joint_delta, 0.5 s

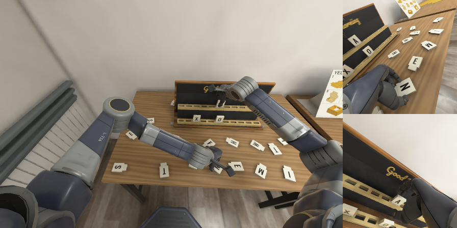R joints 45 73 -74 87 39 -70 47, 639 -236 982, 18 -1 -98, 98 -13 18, 44, tips 15 19 124, 23 76 126, 6 81 125, -10 40 66, -21 39 60. L joints -8 79 -113 89 39 -45 92, 355 -199 816, -15 -19 -97, -79 61 1, 23, tips 16 -19 124, 15 -70 125, 6 -43 69, -10 -41 61, -21 -40 55. Torso joints 556. Base. Camera 114 2 1418, 69 3 -72, 4 -100 0

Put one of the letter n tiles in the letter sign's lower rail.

R398474575607588225814498t500500500i500501500m500495500l500500499 L626528551674388329684486t501491499i500509498m500500495r500499496l500500497 B500500500
